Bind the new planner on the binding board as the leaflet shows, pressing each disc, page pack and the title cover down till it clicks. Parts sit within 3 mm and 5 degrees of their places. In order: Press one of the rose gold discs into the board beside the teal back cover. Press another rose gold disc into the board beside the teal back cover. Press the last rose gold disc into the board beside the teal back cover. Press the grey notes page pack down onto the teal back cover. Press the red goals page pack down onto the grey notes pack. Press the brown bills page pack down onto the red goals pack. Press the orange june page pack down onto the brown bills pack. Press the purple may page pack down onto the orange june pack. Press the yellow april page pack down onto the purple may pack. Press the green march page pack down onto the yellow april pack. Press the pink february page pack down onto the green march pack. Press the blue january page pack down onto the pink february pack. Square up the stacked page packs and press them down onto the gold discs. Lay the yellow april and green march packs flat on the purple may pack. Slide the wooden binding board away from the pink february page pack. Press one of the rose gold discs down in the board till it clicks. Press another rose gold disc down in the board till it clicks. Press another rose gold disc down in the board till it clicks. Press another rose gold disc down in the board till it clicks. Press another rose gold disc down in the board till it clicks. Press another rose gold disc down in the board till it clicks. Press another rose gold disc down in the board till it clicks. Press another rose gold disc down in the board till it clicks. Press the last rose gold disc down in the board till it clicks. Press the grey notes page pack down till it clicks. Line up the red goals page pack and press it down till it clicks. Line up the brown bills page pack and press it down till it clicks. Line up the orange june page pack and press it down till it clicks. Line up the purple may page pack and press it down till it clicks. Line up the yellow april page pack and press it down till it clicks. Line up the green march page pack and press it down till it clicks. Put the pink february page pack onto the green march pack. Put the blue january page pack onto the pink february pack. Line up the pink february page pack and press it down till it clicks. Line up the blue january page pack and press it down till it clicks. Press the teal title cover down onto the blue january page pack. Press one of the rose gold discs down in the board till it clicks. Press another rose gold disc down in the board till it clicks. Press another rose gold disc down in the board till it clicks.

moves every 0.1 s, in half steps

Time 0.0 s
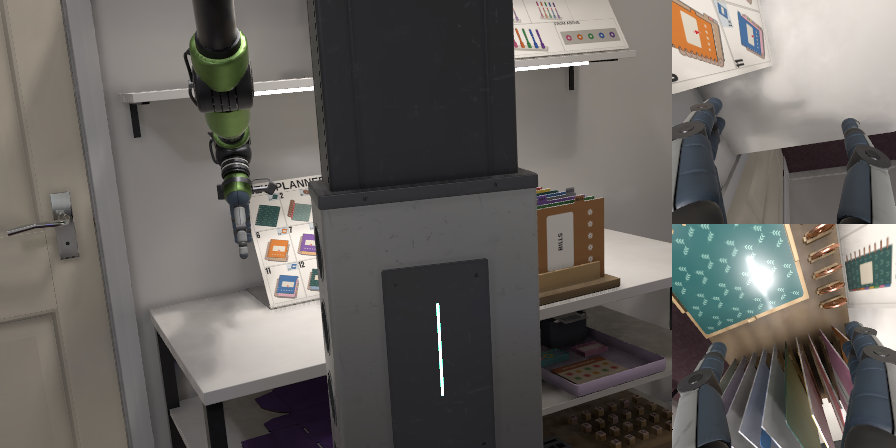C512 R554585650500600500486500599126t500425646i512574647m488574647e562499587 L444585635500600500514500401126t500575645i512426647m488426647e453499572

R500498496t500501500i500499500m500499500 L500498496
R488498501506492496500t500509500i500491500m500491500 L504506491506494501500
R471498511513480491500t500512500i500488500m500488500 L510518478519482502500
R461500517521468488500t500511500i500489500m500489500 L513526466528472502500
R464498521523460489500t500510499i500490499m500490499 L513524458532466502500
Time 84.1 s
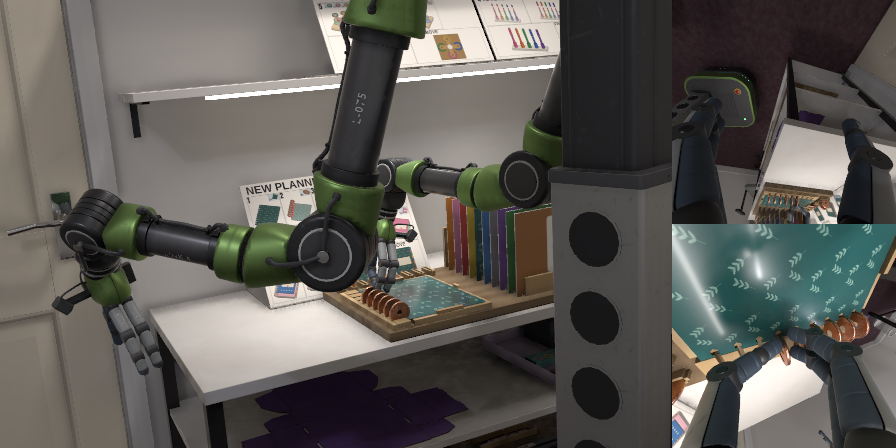C512 R516610624491590458542465416006t500490644i512513646m488513646e586550568 L414598523517598511444500583126t500575645i512426647m488426647e498553481

R532466512504502502500t500499500i500501500m500501500
R519460515502510501500t500497501
R509464519503520499500t500496501
R498476523505532498500t500496501m500501500
R491488524506540496500t500497501
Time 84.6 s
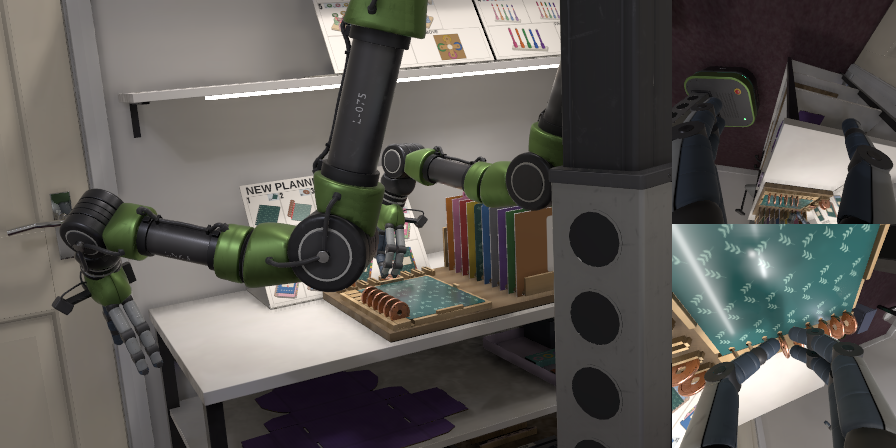C512 R520603628486591461534467412010t500486644i512514646m488514646e588551567 L414598523517598511444500583126t500575645i512426647m488426647e498553481

R485494524508544497500i500501501
R482496525508546497500
R482496525508546497500
R484498526508546497500
R484498526508546497500
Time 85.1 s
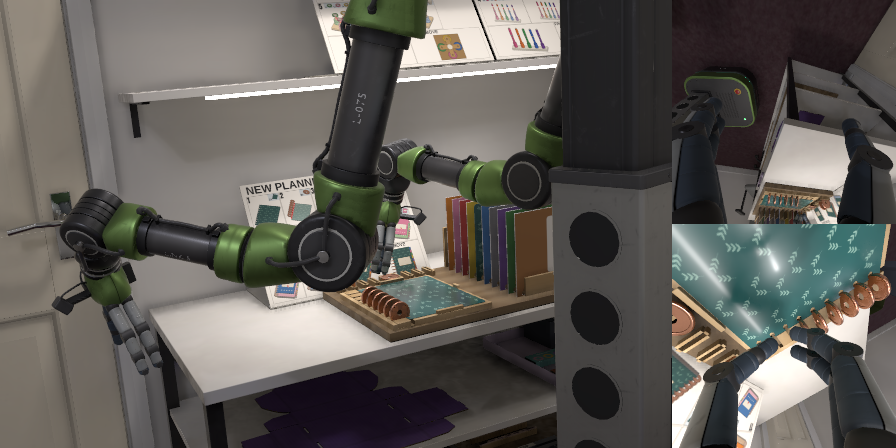C512 R516603633477593472502472404012t500485645i512515647m488514646e586550567 L414598523517598511444500583126t500575645i512426647m488426647e498553481

R482498525508546497500
R482498525508546497500
R482498525508546497500
R482498525508546497500
R482496525508546497500
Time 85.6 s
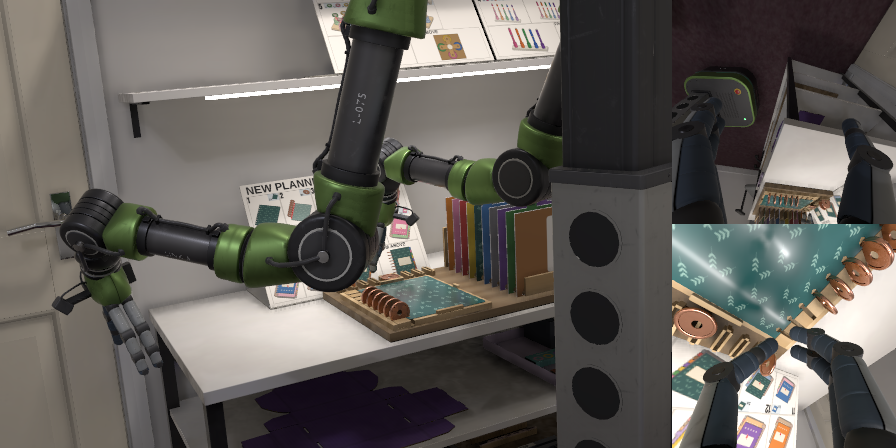C512 R511603639472595486469478408012t500485645i512515647m488514646e582549569 L414598523517598511444500583126t500575645i512426647m488426647e498553481

R482496525508546497500
R482496525508546497500
R482498525509546495500
R482498525508546497500
R480498524508546497500
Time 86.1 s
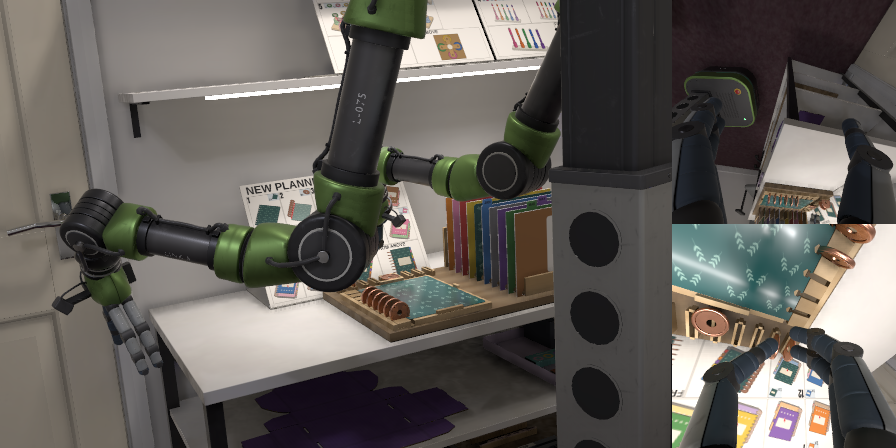C512 R507602645473596502439484423012t500485645i512515647m488514646e576546572 L414598523517598511444500583126t500575645i512426647m488426647e498553481

R482496525508546497500
R482496525506546496500
R482498525506546496500
R483504523506542496500
R485512519506538496500
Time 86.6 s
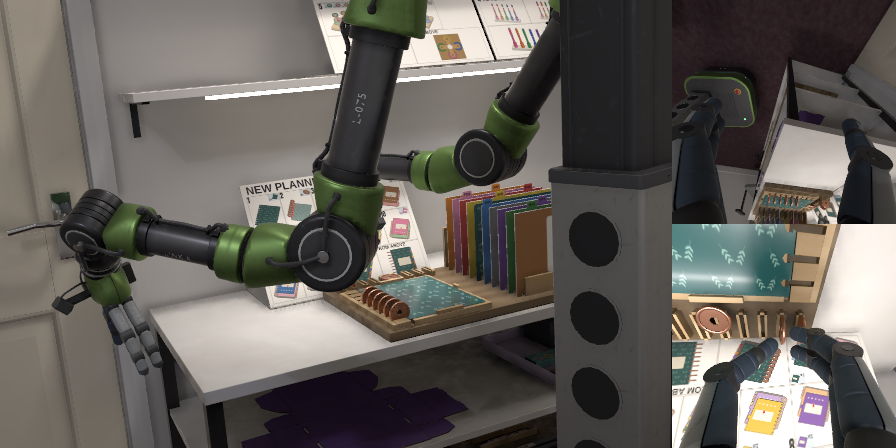C512 R503602651478596515416489447012t500485645i512515647m488514646e567539578 L414598523517598511444500583126t500575645i512426647m488426647e498553481

R490528513505526498500
R495540506
R501540503
R503530499
R503516499
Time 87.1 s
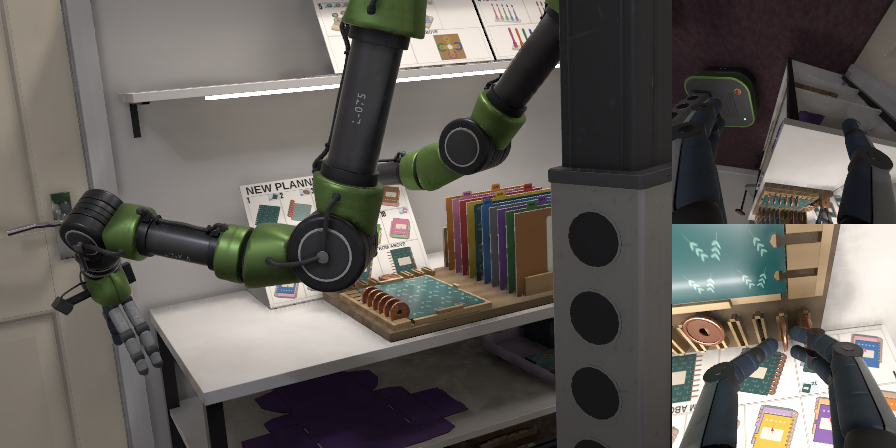C512 R501610653481596520410491457012t500485645i512515647m488514646e562535581 L414598523517598511444500583126t500575645i512426647m488426647e498553481

hold
hold
hold
Rt500503500i500495499m500496500
Rt500504500i500494499
Rt500504500i500494500m500496500
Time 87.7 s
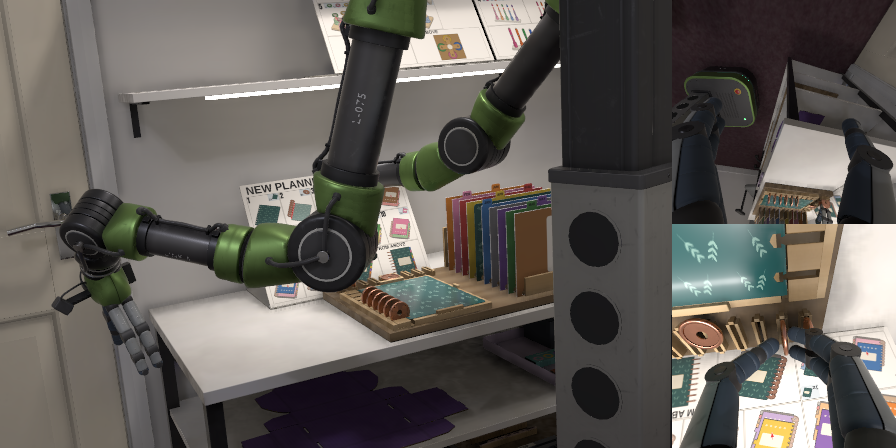C512 R501611653481596520410491457007t500487645i512511646m488512646e562535581 L414598523517598511444500583126t500575645i512426647m488426647e498553481

Rt500504500i500495500m500495500
Rt500504500i500495500m500495500
Rt500499500i500501500m500495500
Rt500506497i500495497m500496498
Rt500517491i500486493m500488494
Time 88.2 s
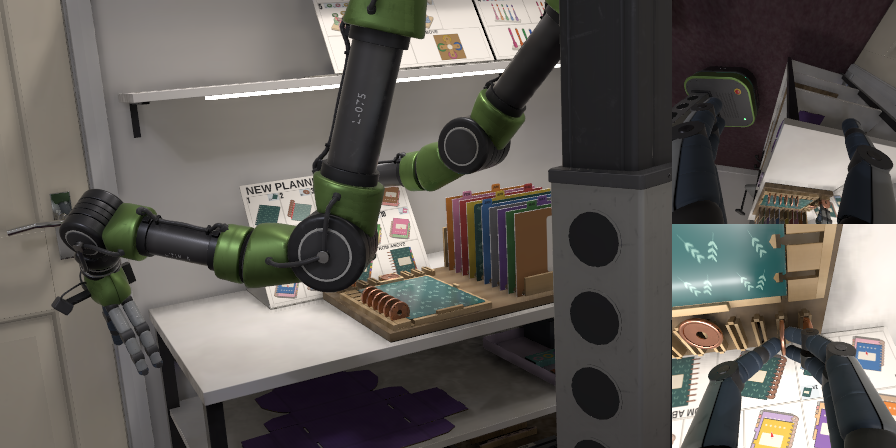C512 R501611653481596520410491457001t500490645i512508646m488508647e562535581 L414598523517598511444500583126t500575645i512426647m488426647e498553481

R504500500500502500500t500527484i500478489m500480489
Rt500528482i500476487m500478487
R504496500t500527483
R503484499t500526484i500477488
R504468500500498500500
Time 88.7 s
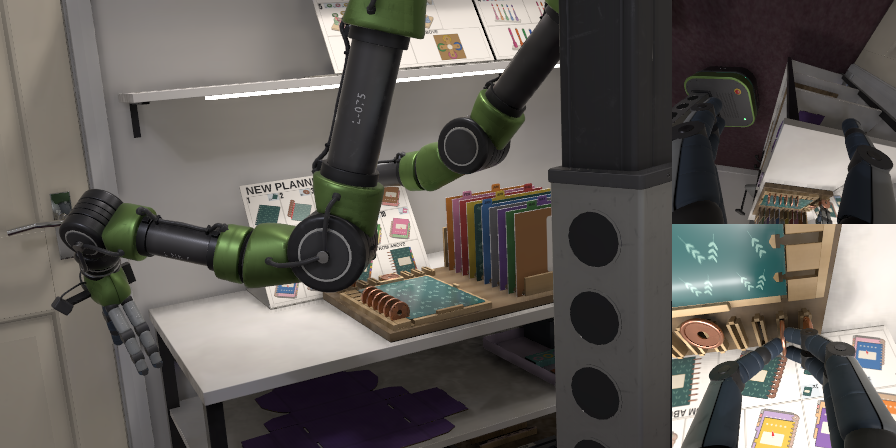C512 R501610653481596520410491457000t500492644i512508646m488507646e562535581 L414598523517598511444500583126t500575645i512426647m488426647e498553481

R505454498500494500500
R509448495500488500500
R514462489500476500500
R519478482500464500500
R523492478500456500500
